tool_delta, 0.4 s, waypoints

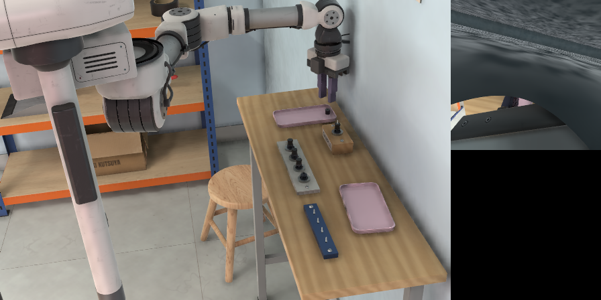R 219 719 1412, 0 100 -1, 55 -1 -84, 26. Base. Camera 1579, -4 52 85, 100 7 0

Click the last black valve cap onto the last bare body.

R502500534500501500500 B500500500
